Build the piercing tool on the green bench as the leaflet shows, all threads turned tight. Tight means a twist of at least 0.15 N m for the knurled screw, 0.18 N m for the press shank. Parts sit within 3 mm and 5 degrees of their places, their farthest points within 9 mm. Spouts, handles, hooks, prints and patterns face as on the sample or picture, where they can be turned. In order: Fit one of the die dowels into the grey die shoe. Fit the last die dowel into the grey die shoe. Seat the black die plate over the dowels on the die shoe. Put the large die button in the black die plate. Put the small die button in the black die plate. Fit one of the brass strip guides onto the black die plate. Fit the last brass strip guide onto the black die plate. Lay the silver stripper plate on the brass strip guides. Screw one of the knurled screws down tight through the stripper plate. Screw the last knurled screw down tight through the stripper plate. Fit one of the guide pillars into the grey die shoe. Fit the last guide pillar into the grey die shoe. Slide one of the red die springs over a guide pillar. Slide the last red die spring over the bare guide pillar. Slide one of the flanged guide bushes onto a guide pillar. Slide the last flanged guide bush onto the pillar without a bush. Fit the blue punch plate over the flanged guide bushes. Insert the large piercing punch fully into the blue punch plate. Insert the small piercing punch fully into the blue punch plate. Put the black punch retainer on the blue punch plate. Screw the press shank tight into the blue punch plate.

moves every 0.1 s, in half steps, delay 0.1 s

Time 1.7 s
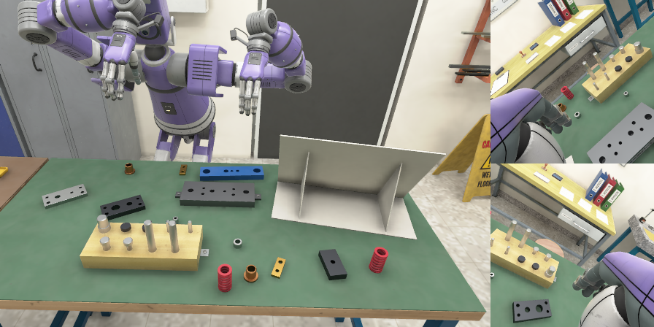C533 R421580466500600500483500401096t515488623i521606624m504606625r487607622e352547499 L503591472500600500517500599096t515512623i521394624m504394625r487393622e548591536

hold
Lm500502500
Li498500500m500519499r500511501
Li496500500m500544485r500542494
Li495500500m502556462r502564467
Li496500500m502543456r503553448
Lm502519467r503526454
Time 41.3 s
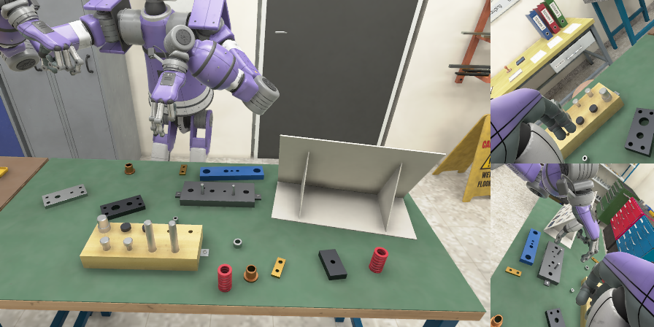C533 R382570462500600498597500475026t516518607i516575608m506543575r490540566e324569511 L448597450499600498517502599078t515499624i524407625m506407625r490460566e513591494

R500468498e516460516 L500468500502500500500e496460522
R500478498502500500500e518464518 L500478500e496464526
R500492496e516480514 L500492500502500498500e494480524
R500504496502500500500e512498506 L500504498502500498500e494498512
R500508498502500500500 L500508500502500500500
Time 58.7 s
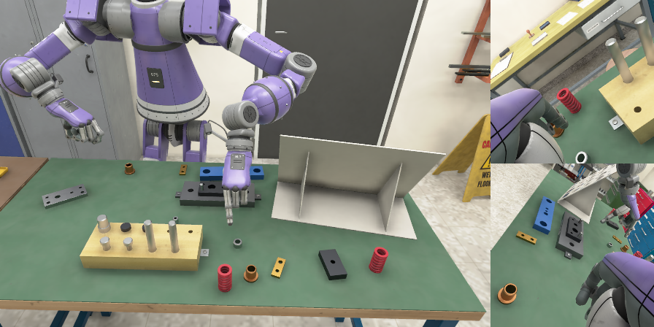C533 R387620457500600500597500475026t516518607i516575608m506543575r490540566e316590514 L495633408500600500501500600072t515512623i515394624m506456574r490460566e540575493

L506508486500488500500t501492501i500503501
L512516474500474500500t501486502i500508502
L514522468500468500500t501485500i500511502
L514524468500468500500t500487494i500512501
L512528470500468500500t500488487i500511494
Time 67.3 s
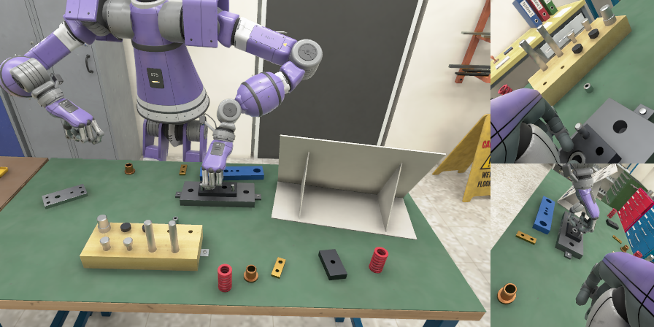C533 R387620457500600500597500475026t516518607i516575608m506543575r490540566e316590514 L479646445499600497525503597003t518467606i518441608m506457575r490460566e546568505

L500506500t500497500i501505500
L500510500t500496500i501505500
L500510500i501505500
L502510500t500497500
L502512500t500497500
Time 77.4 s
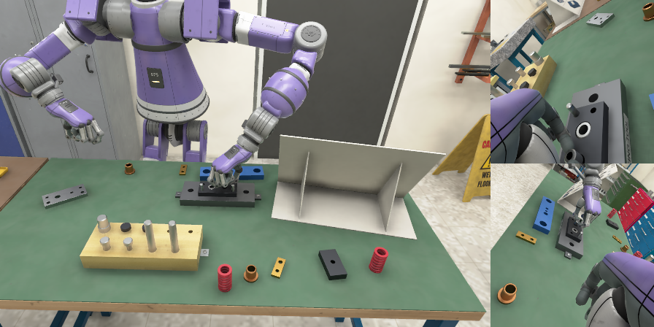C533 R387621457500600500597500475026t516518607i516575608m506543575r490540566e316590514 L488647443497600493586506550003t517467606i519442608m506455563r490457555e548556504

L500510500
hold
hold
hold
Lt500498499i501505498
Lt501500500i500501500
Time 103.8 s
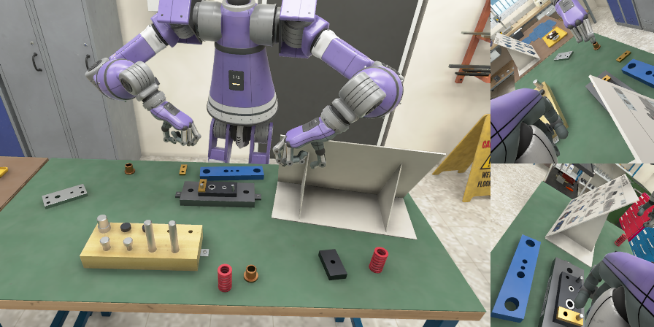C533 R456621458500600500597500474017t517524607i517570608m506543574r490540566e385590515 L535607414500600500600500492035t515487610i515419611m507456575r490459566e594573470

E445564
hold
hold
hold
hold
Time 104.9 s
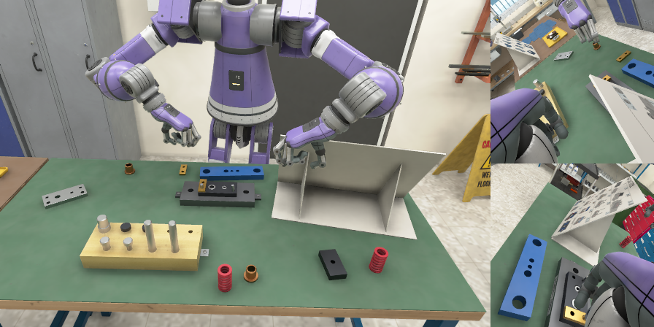C533 R455625462500600500598500480017t517524607i517570608m506543574r490540566e384590520 L535607414500600500600500492035t515487610i515419611m507456575r490459566e594573470

R488568551500478500500
R490576546500476500500
R492576533500478500500
R493566522500482500500
R497550511500488500500
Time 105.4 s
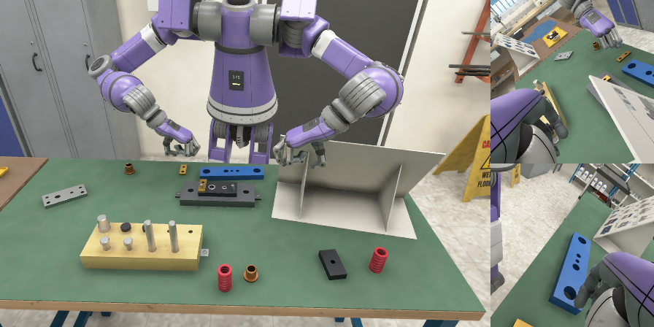C533 R452645474500600500600500501017t517524607i517570608m506543574r490540566e383593528 L535607414500600500600500492035t515487610i515419611m507456575r490459566e594573470

R500538504500492500500
R500522500
R500508500
hold
hold
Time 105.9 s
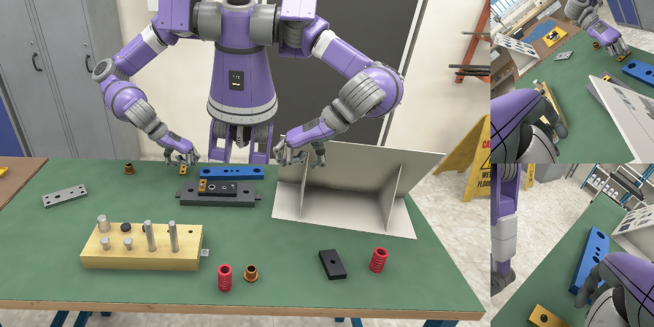C533 R452650474500600500600500504017t517524607i517570608m506543574r490540566e385595529 L535607414500600500600500492035t515487610i515419611m507456575r490459566e594573470

R500516500
R500530500
R500534500
R500528500
R500522500
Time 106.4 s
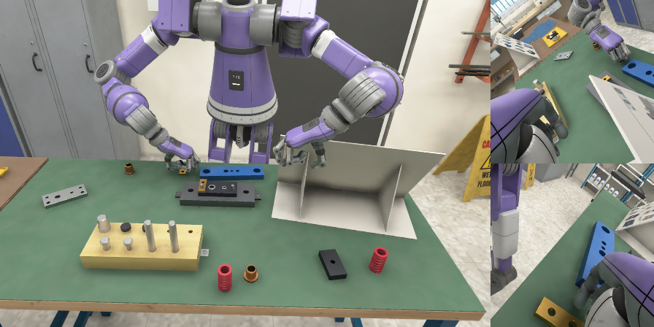C533 R452656474500600500600500504017t517524607i517570608m506543574r490540566e386597529 L535607414500600500600500492035t515487610i515419611m507456575r490459566e594573470

R502514499
R500508500
Ri499500501
hold
Ri499501501
Rt500503500i500498501
Rt500505500i500496501
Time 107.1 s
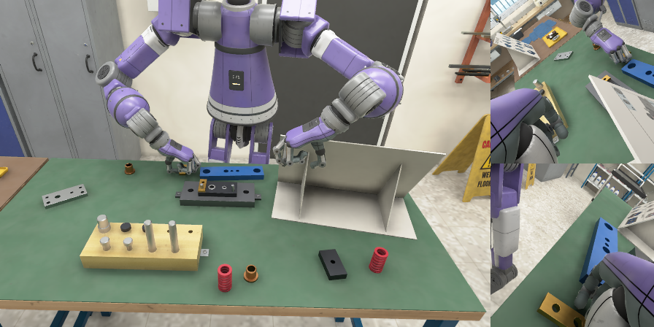C533 R452658474500600500600500504017t517524606i517569607m506543574r490540566e387597529 L535607414500600500600500492035t515487610i515419611m507456575r490459566e594573470

Rt501505500
Ri501496501
Ri500496501
Ri500496501
Rt500502501i500496501
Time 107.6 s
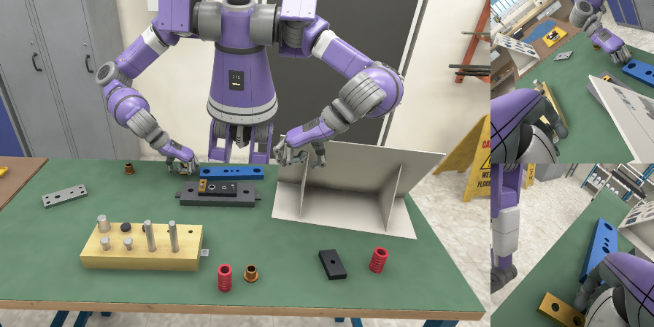C533 R452658474501600500600499504008t517529606i518563607m506543574r490540566e387598529 L535607414500600500600500492035t515487610i515419611m507456575r490459566e594573470

Rt500503501i500496501
Rt500499500i500500501
Rt501504498i501496498m500500499r500500499
Rt501509496i502492496m500500497r500500497
Rt501513495i502489495
Rm500500497r500500497
Rt501512495i502488495m500500497r500500497
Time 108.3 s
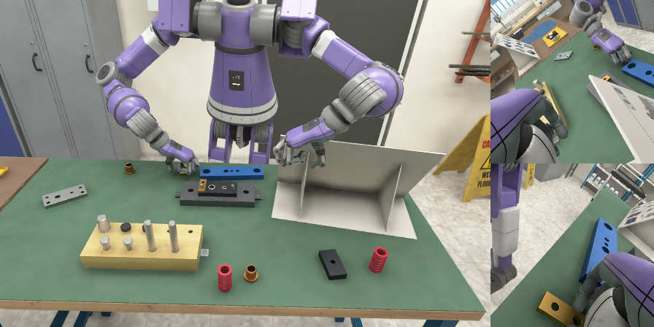C533 R452658474501600500600499504007t518531606i518563607m506543571r490540563e387598529 L535607414500600500600500492035t515487610i515419611m507456575r490459566e594573470

Rm500500497
R498506501m500500497r500500497
hold
R498502501m500500497r500501497
R500486500
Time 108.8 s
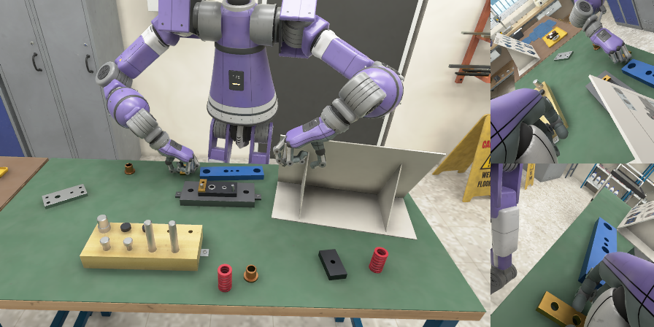C533 R452658474501600500600499504007t518531606i519563607m506543567r490540559e387598529 L535607414500600500600500492035t515487610i515419611m507456575r490459566e594573470

R504468498
R518452486i501487493m500501497r500501498
R532448475
R550448461500502500500
R563452452m500501499r500502499
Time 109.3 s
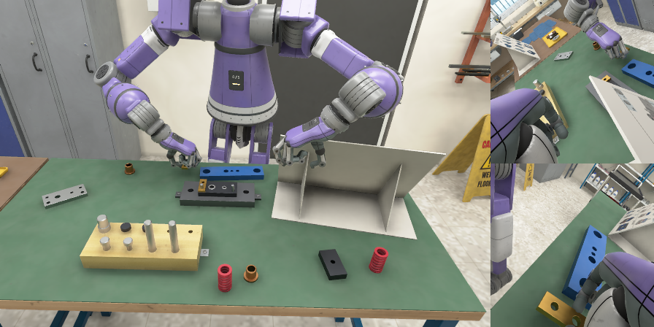C533 R457648470500600499600500504007t518531607i518562608m506544563r490542556e389598522 L535607414500600500600500492035t515487610i515419611m507456575r490459566e594573470

R571458446502502499500
R575464441500502500500
R578472442500502500500
R576478443500502500500
R575482441
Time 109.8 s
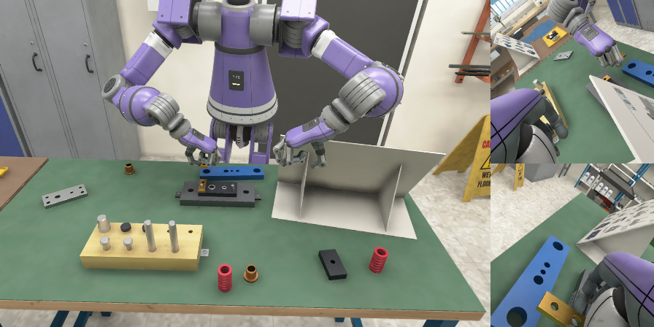C533 R478638454500600500600500502008t518531607i518562608m506545562r490544555e404602502 L535607414500600500600500492035t515487610i515419611m507456575r490459566e594573470

R576488443500502500500
R568498449
R551508460497502499500
R535518473497502499500
R520524485
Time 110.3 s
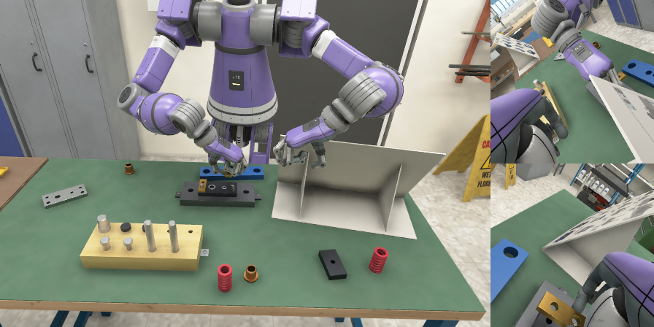C533 R494638442500600500600500501008t518531607i518562608m506545562r490544555e420602490 L535607414500600500600500492035t515487610i515419611m507456575r490459566e594573470

R508516494
R502506499
hold
hold
R497506499502500499500
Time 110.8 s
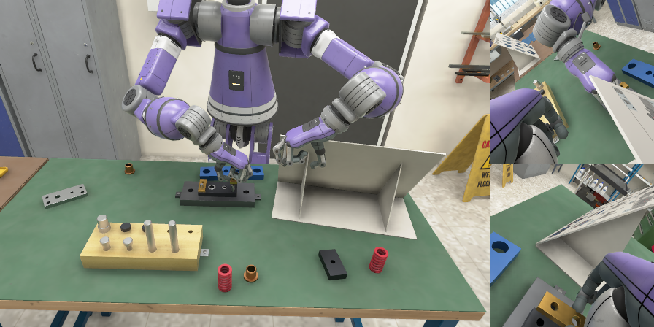C533 R495640441500600500600500501008t518531607i518562608m506545562r490544555e421603490 L535607414500600500600500491035t515487610i515419611m507456575r490459566e594573470

R494512496505498497500
R496512497
R500510500
R500510500
R500508500
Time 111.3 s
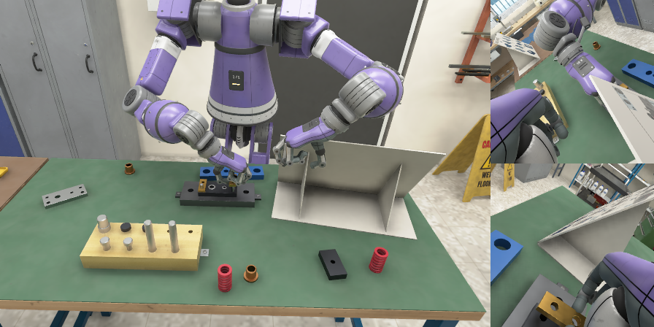C533 R495643441501600502600499501008t518531607i518562608m506545562r490544555e421603490 L535607414500600500600500492035t515487610i515419611m507456575r490459566e594573470

R500508500
R500510500
hold
R500506500
hold
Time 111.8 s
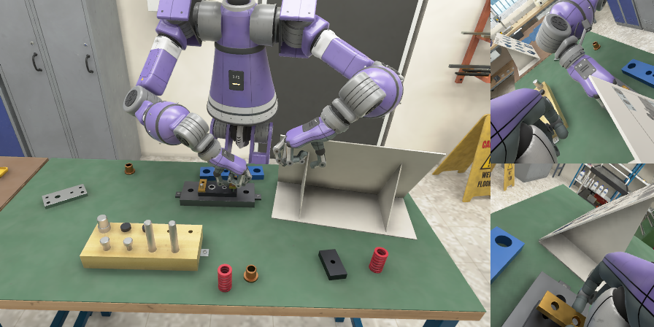C533 R495644441501600502600499501008t519531606i518562607m506545562r490544555e422604491 L535607414500600500600500492035t515487610i515419611m507456575r490459566e594573470

hold
R500510500
R500514500
R500518500t499512494
R500518500
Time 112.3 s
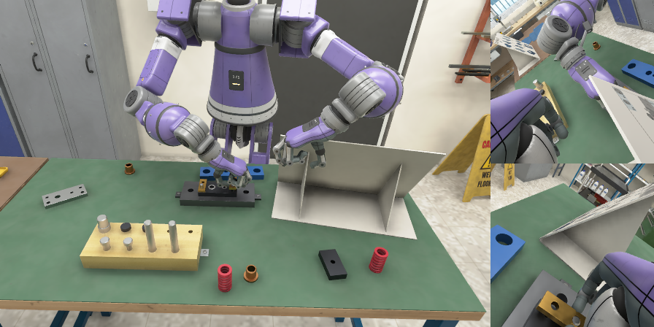C533 R495646441501600502600499501008t519531606i518562607m506545562r490544555e422604491 L535607414500600500600500492035t515487610i515419611m507456575r490459566e594573470

R500518500
R502516499
R502512499
hold
hold
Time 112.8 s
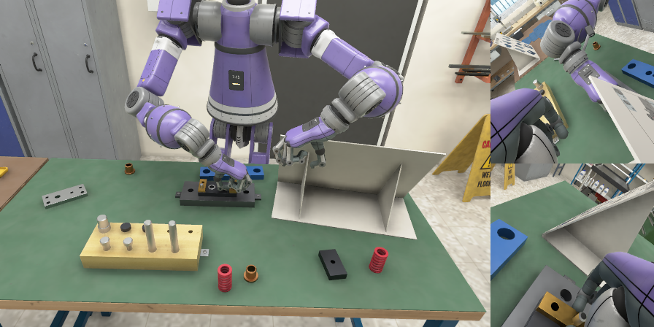C533 R495648441501600502600499502008t518531606i518562607m506545562r490544555e423605491 L535607414500600500600500492035t515487610i515419611m507456575r490459566e594573470

R500506500
R500502500500502500500
hold
hold
R500500500
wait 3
Rt500511495i502489494
Rt500504498i501495498
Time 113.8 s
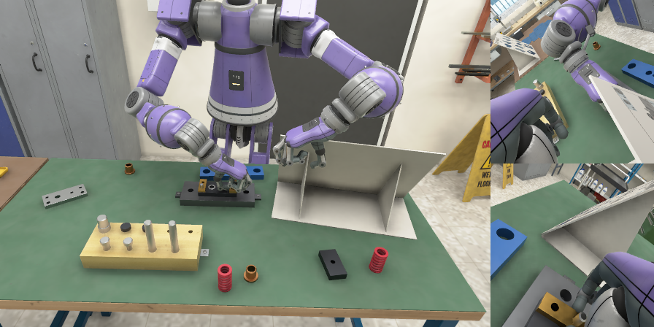C533 R495648441501600502600499501008t518531606i518563608m506545562r490544555e422605492 L535607414500600500600500492035t515487610i515419611m507456575r490459566e594573470

Rt500499500i500501500
hold
Rt500498500i500502500
Rt500497500i500502500
Rt500496501i500504500
Rt499496500i499503500
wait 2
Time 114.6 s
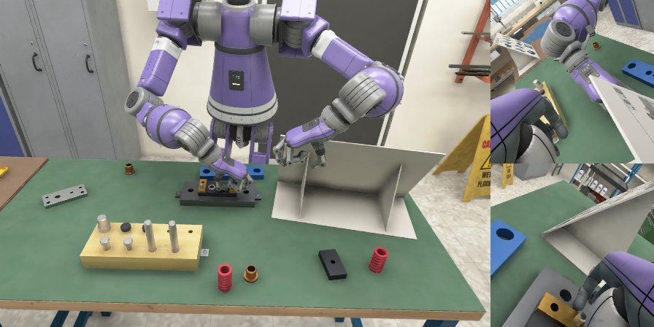C533 R495648441501600502600499501015t517526607i517567608m506545562r490544555e422605492 L535607414500600500600500492035t515487610i515419611m507456575r490459566e594573470

hold
R500486500t500501500
R500466500
R499454498m500499504r500498504
R500454500m500498507r500499505
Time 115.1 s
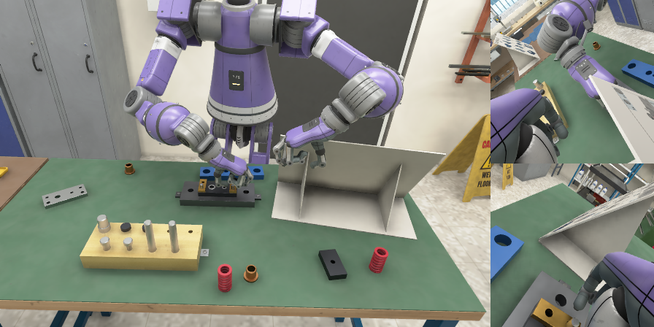C533 R495642441501600502600499501015t517526606i517567608m506545563r490543556e421603490 L535607414500600500600500492035t515487610i515419611m507456575r490459566e594573470

R500454500m500499508r500499505
R500454500m500499507r500499506
R499470498m500500505
R500488500r500499504
Rr500499503
